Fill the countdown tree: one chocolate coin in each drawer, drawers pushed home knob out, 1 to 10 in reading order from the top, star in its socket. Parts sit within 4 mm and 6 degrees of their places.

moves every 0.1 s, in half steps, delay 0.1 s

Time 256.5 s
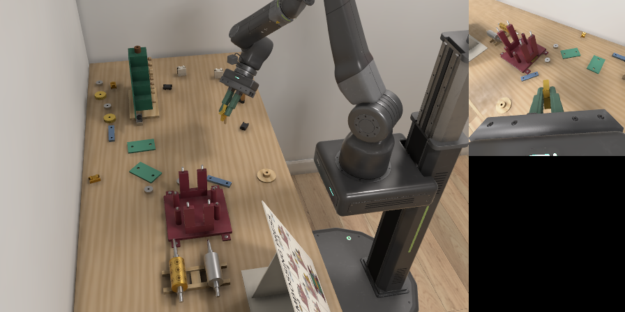C542 R495732563453571448426501567012e558612557

R417456568502574500500
R419456568502574500500
R419456568502574500500
R422460567502570500500
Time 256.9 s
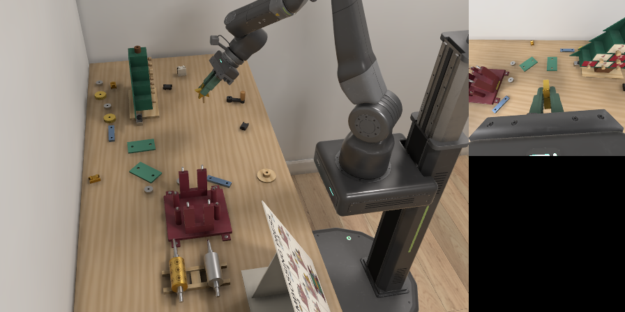C542 R477723578433572480473501596012e562609552

R435464553502558500500
R450472540502544500500
R458476534502538500500
R460478532502536500500
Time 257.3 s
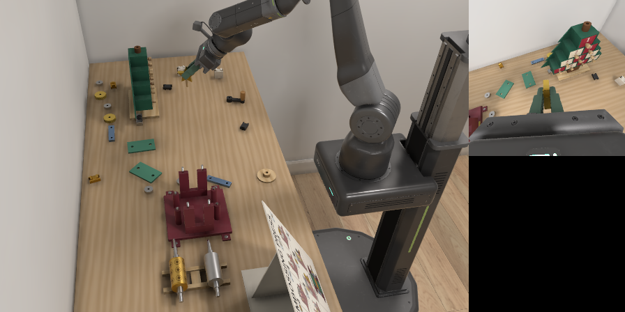C542 R464716590431572508513501599012e560609546

R463480529502534500500
R466482525502530500500
R466480523502528500500
R466482523502528500500
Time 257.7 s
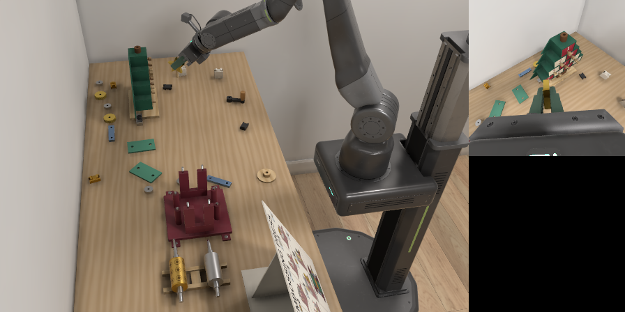C542 R456712597435572525536501593012e555611543

R466482525502530502500
R453474539502542502500
R439464554502556500500
R427458564502566500500
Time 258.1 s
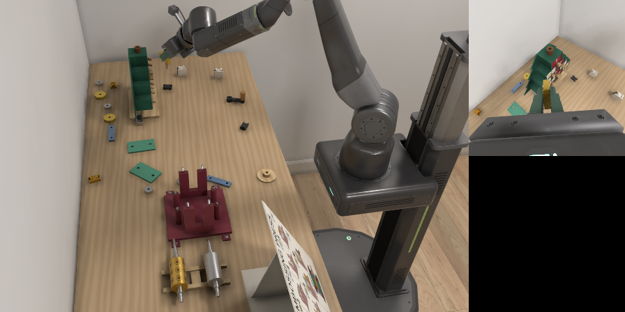C542 R446707604445572542561500579012e548614544

R421454569502570502500
R427460564500566502500
R437470552500558500500
R450478542502550500500
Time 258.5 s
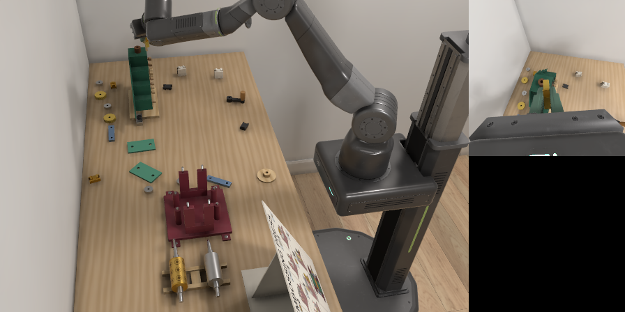C542 R429699618471572563591500541012e530629546

R464494531502536500500
R479508520500522500500
R492512508
R500510500502502502500
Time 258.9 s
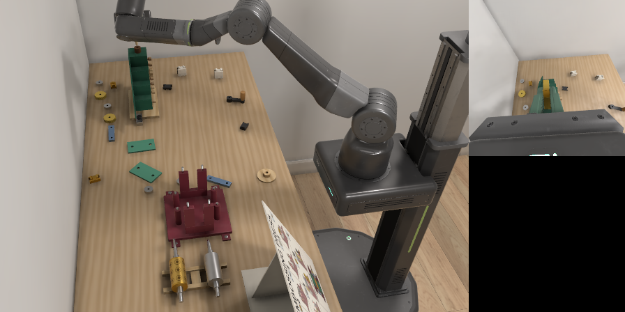C542 R422699625487572568598500519012e515648549

R503504497
hold
hold
hold
hold
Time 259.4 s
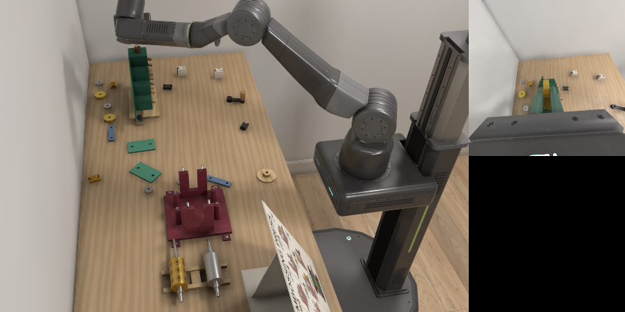C542 R422700625487572569598501519012e514649549

hold
R504496499
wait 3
R504502501502500500500
R505504505
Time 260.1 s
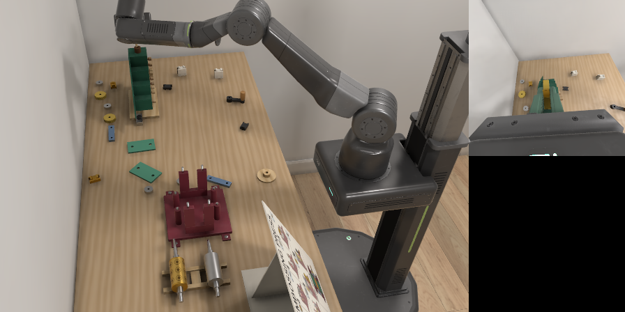C542 R422700625487572569598501519012e514648549

R505506507502500498500
R503506507
R501504506
R501502506
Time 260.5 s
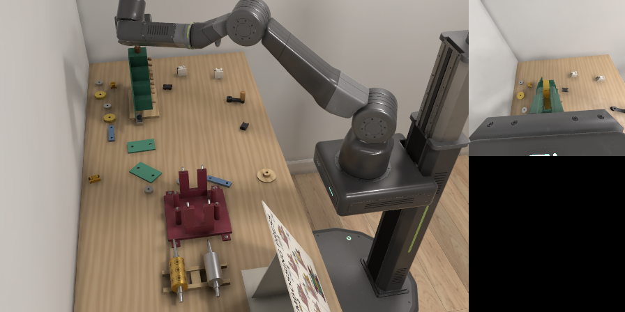C542 R422702626487571570598500519012e514649550

R502502502
R502502498
R503508497
R505514497
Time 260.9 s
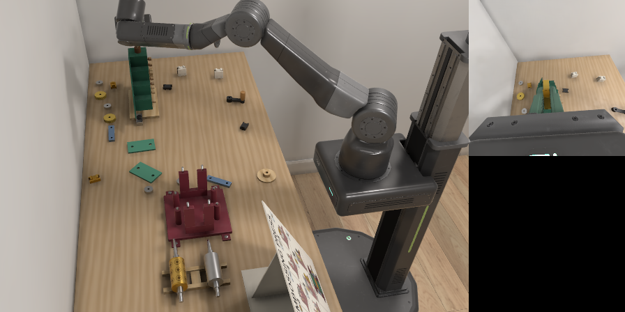C542 R422703627487571570598500519012e513650551

R503516497
R503514497
hold
hold
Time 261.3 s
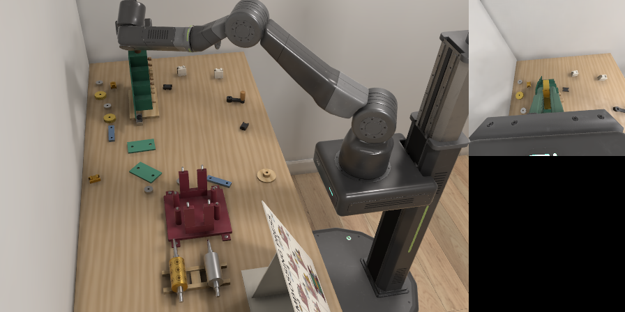C542 R422706627487571570598500519012e513651551

R502498498
hold
R502498498500500502520
hold
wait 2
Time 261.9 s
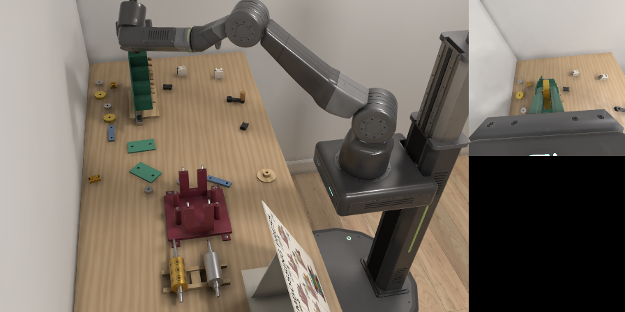C542 R422707627487571569598500519024e513651551

R503496497
R504492493500500498500
R505484485
R508470471
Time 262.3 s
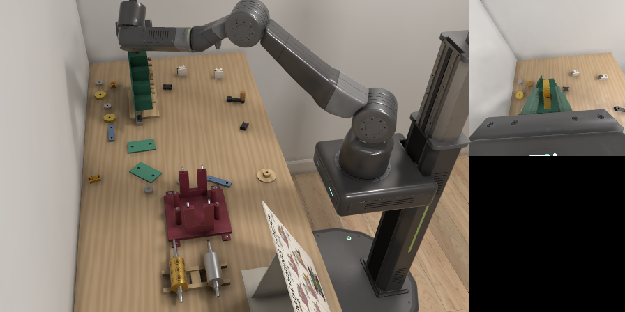C542 R422706626487571569598500519032e513650550

R515460458
R530460449
R545470444
R557482435498500500500
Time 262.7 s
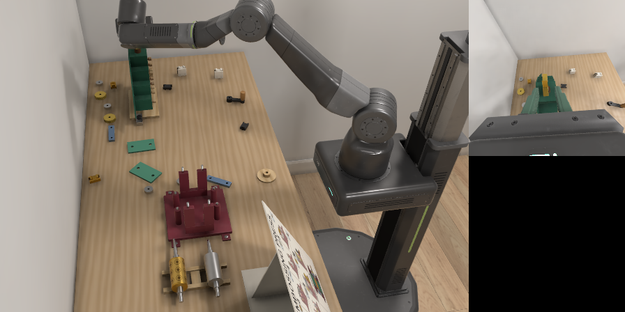C542 R425700618487571570598499519032e517642546

R566492424497502497504
R563496409493504494500
R558498394490506492500
R554500385488508491500
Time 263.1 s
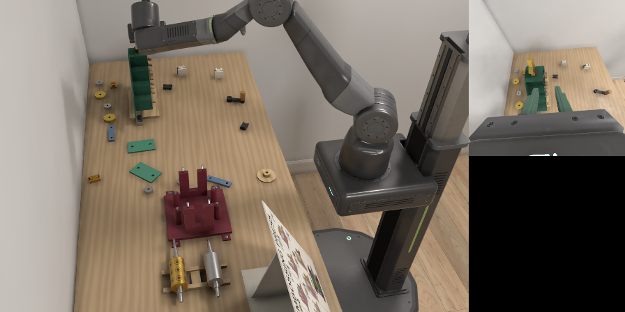C542 R438697602489573568598498518036e528628538

R553500381486508491500
R551500378486508491500
R551500378486506491500
R551500380486506491500
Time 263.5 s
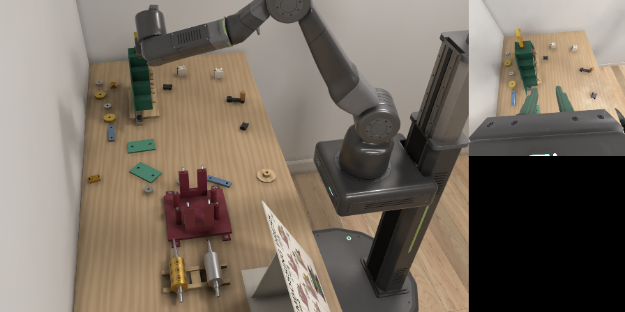C542 R449698577497579561599493513036e536621527

R553500381486506489500
R551500380484506488500
R551500378484506488500
R551500378486508491500
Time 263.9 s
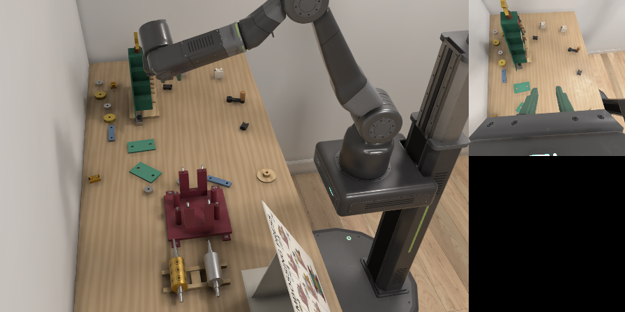C542 R460698552505584553599487510036e543616518

R551500380486506491500
R551500380486506489500
R551500380486506489500
R550500378484504488500
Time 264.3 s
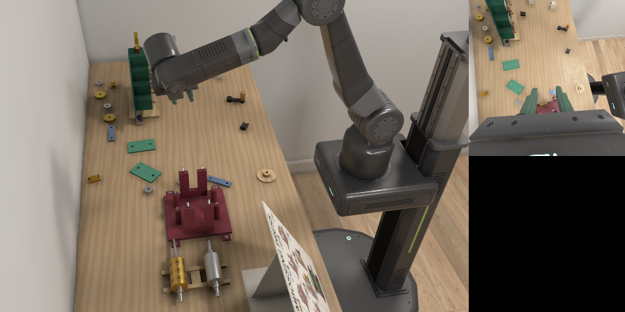C542 R471698526514588545598481507036e549613510

R551498380484504488500
R551498380486506491500
R551500380486506491500
R551500378484504488500
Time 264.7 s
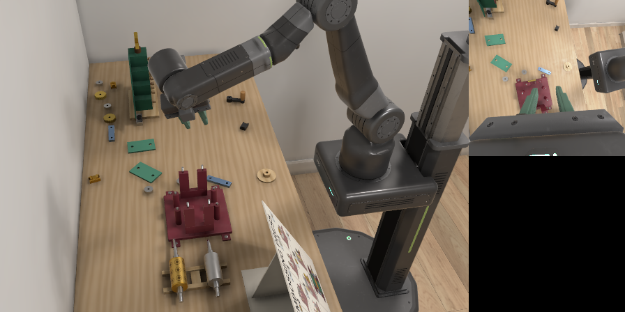C542 R482698500522591535597475506036e553613502

R550500378484504488500
R549500380484504488500
R551500380484502488500
R551500380486502489500
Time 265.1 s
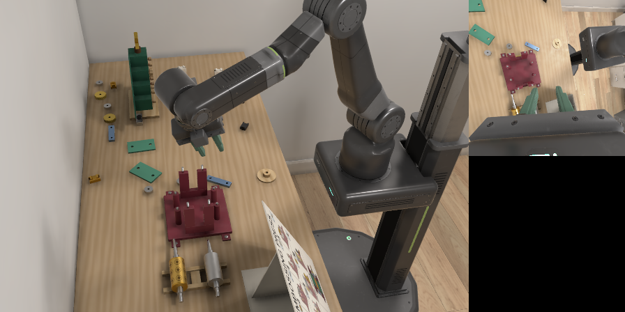C542 R493698474530592525594468506036e556613494

R551500380486504491500
R551500380484504490500
R551498380484502488500
R551500380484502488500
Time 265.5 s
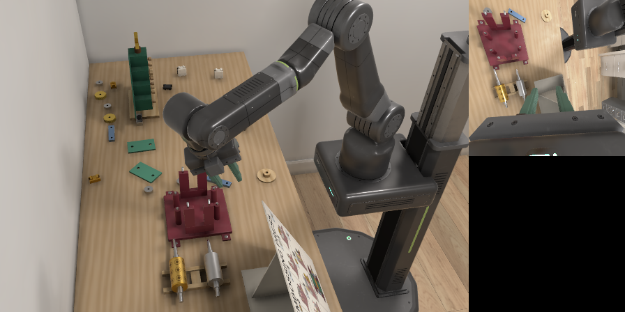C542 R504698449537592516592462508036e558616486

R551500380484502488500
R551498380484502490500
R551500380484502490500
R551500382486502489500
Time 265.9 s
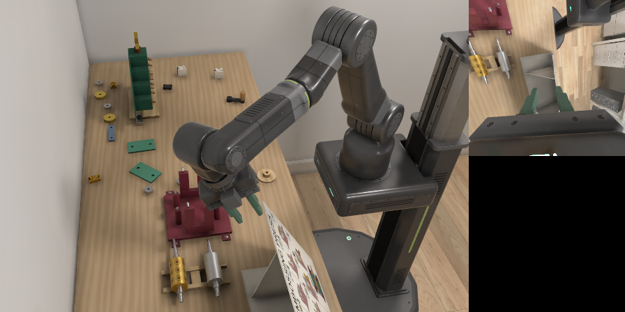C542 R515699423544590506589456511036e559620476

R547502388486500489500
R543510407487500493500
R536516432489502494500
R523516462
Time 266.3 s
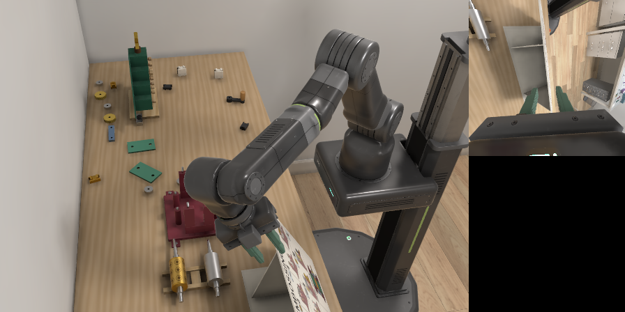C542 R525700400550587499586451515036e560627466

R509514486
R505506497
hold
hold
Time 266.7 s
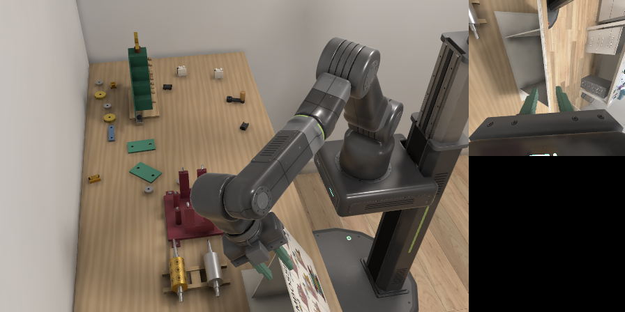C542 R528703395552586496585450516036e560629463

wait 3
R501498506
hold
hold
R502500502
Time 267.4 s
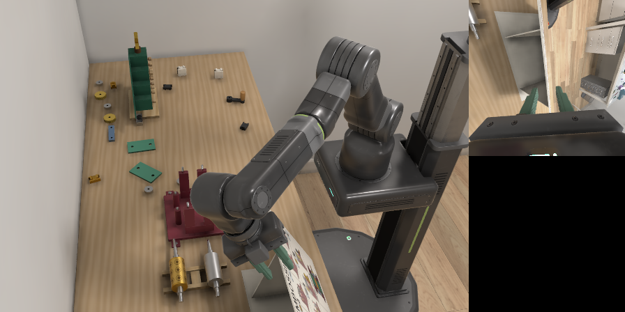C542 R528703395552586496585450516036e560628463

hold
hold
R505502503
R510508502
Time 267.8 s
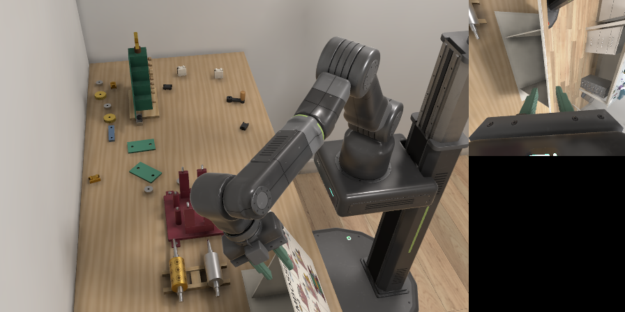C542 R528703395552586496585450516036e560628463

R516520502
R522532503
R526538504
R529540500
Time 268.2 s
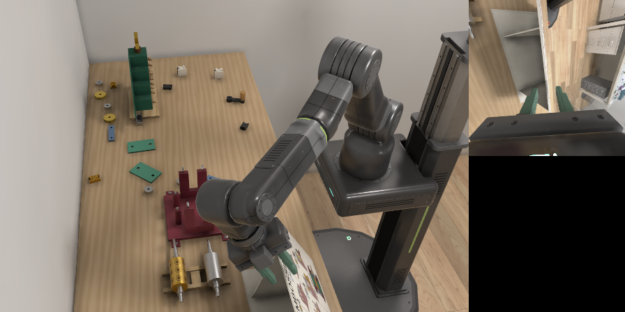C542 R531708395552586496585449516036e561628463

R529540500
R527538500
R518530500
R512518501
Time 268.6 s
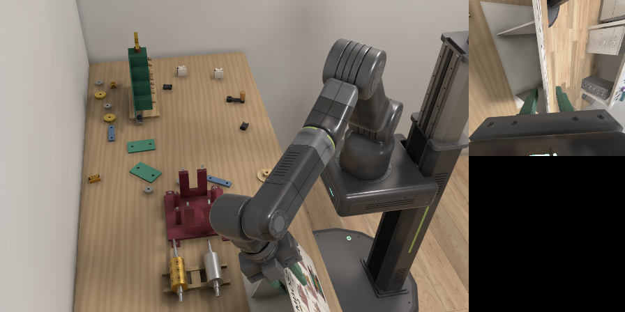C542 R537717395552586496585450516036e563628461

R508508502
hold
hold
R502498502500500502464
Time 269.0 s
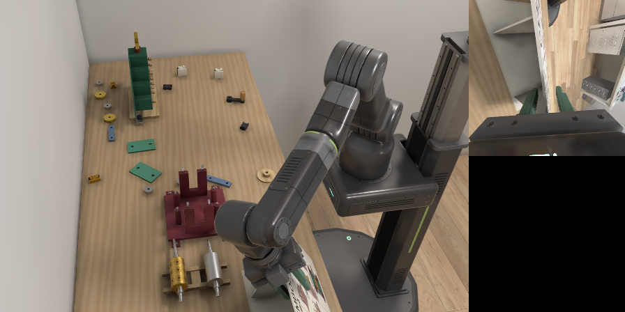C542 R538720394552586496585450516036e563629461

hold
hold
hold
hold
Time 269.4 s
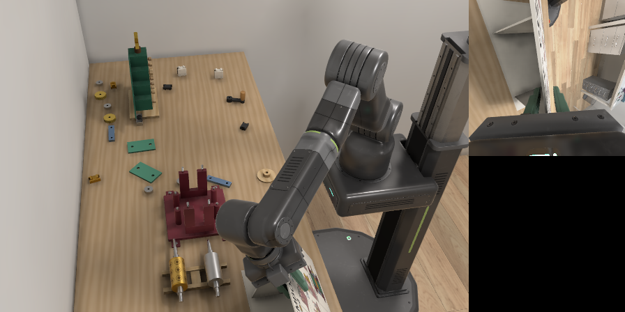C542 R538720394551586496585450516015e564629461

hold
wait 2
R502494502500500500500
R503488503
R503476505
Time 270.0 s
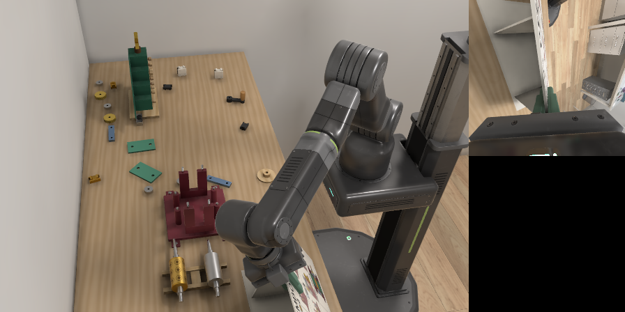C542 R538720394551586496585450516003e564629461

R504462509
R502450519
R499446533
R497450553
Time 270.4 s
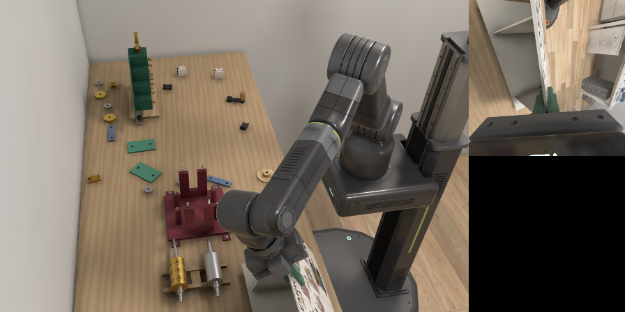C542 R539713396551586496585450516003e565625464

R495454571
R493462587
R491472596
R488482602
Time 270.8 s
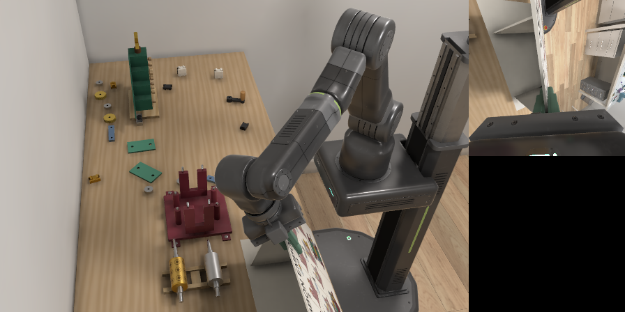C542 R537704410551586495585450516003e568617475

R487488606
R487492606
R487492606
R487492606
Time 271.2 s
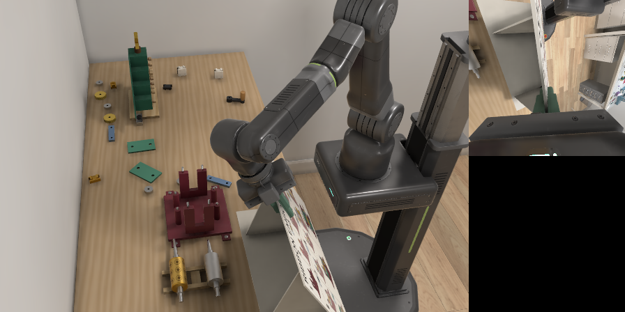C542 R534701432551586495585450516003e570610488

R487492606
R487492606
R487492606
R487492606
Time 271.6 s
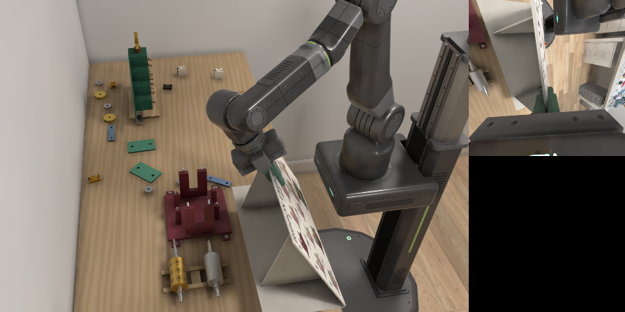C542 R531700455551586495585450516003e572605499

R487494606
R487494606
R487494606
R485492605
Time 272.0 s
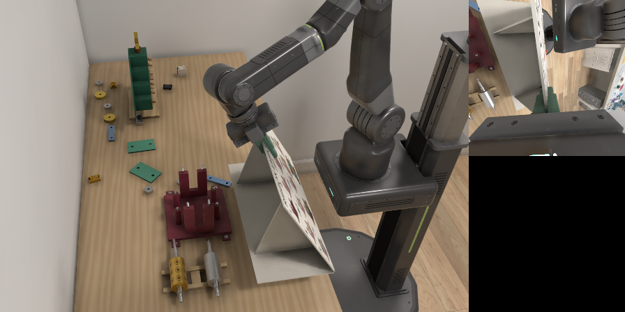C542 R528699477551586495585450516003e574603508

R485492605
R487492606
R488494602
R489494588
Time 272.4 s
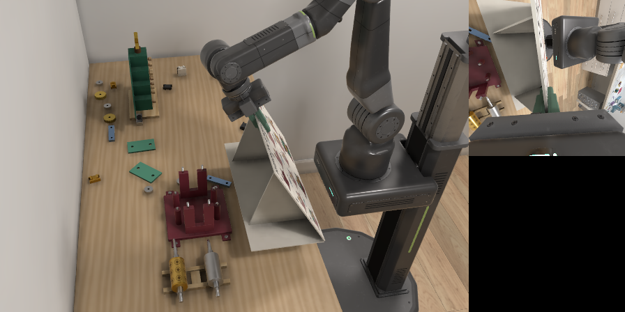C542 R525698500551586495585450516003e575602516

R490496572
R494496548
R496496528
R499498512
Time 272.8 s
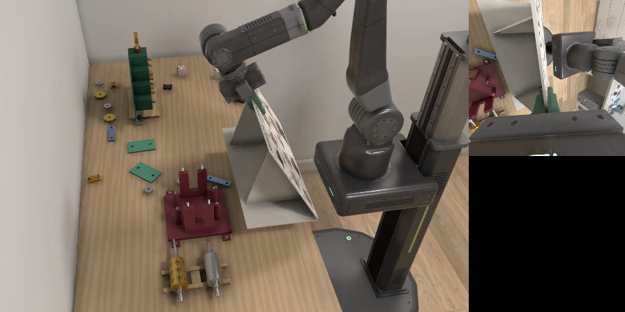C542 R523697515551586495585450516003e574602519

hold
R500498500
hold
R502498500500500498500
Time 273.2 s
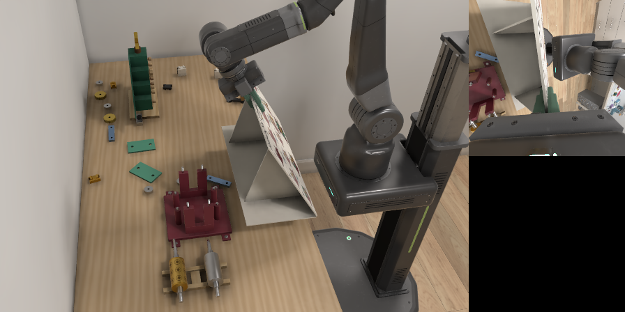C542 R523697517551586496585450516003e574602520

R502498500
B500497500
B501488500
B503476501
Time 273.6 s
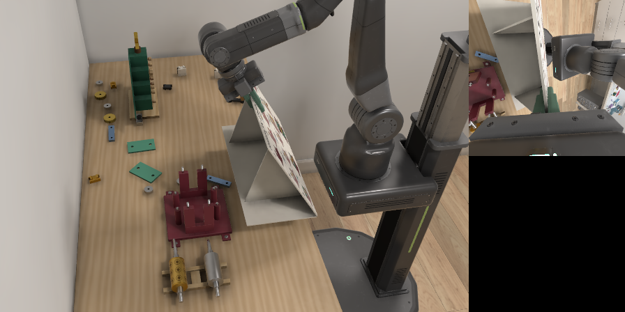C542 R522697517551586496585450516003e573602520

B504463501
B505453501
B506445501
B506440501
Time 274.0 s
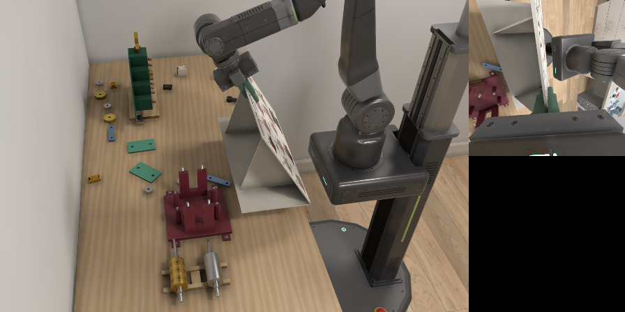C542 R518697531551586496585450516003e569602534

B506437501
B507438501
B507441501
B506446501
